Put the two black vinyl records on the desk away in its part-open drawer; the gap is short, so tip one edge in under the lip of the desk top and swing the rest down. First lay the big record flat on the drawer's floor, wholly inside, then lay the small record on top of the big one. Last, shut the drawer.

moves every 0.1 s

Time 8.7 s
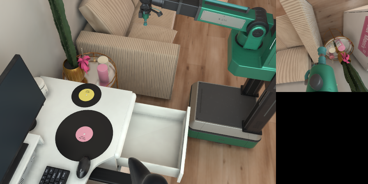C554 R509760570500600500479500402040e533714564

hold
R498501495
R494502487
R489503476
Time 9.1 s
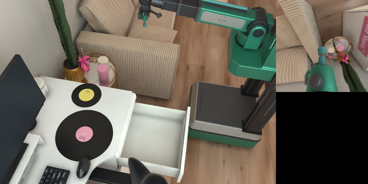C554 R507760566500600500479500402040e532715562

R484504466
R481506458
R479507453
R477507450
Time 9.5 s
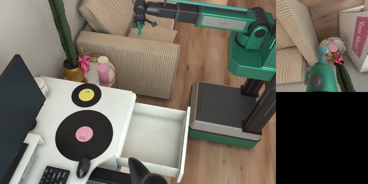C554 R498763547500600500479500402040e524717548

R477507450
R478507452
R478507451
R478507451
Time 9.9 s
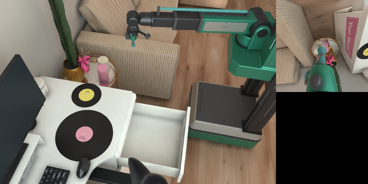C554 R489766526500600500479500402040e515719530

R477508450
R478508452
R478508452
R478508452
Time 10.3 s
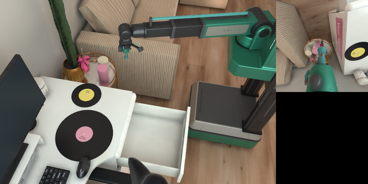C554 R480769507500600500479500402040e505722511

R478508453
R478508452
R478509451
R478509452
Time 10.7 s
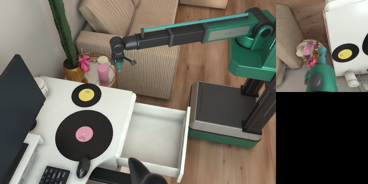C554 R469773483500600500479500402040e495725492

R478509452
R478510451
R478510451
R478510452
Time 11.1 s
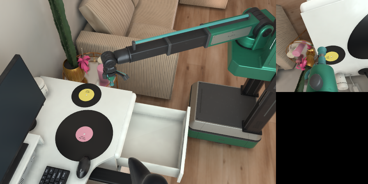C554 R460778462500600500479500402040e484729473

R477510452
R477512450
R478512451
R479512453
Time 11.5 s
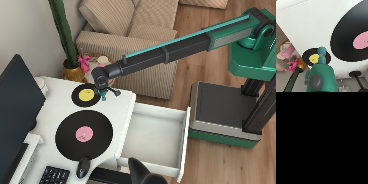C554 R450783441500600500479500402040e474733453

R478513452
R478514454
R478515452
R479517454
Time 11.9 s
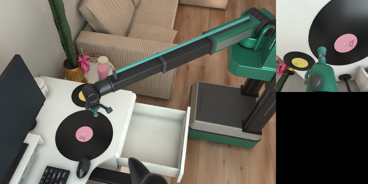C554 R442788422500600500479500402040e464739434

R480519455
R482520460
R486519469
R490516478
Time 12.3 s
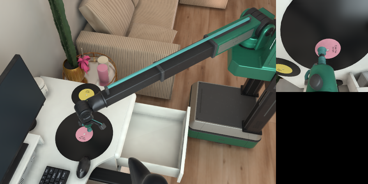C554 R434798404500600500479500402040e456747418

R494512488
R498507495
hold
R500500500
hold
R500500500500500500460
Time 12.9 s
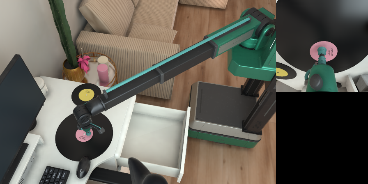C554 R433800402500600500479500402040e454750414

R500502500
R500505501
R500507501
R500508500
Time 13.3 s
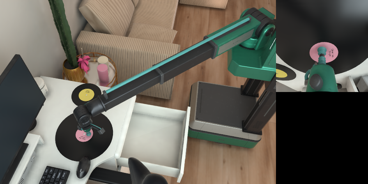C554 R433802402500600500479500402000e454752415

R500508500
R501507500
R501505501
R500504500
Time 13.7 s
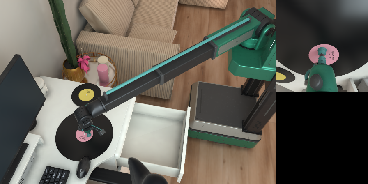C554 R433804402500600500479500402000e454754414

R500505500
hold
R500502500
R500499500501500500500
R500496501502500500500
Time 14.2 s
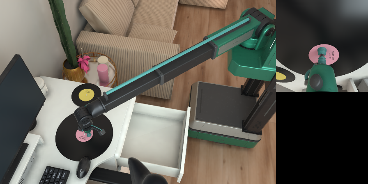C554 R433804402500600500479500402000e454754414

R501494503503500501500
R502495507503500501500
R503496511502500501500
R504497513501500500500
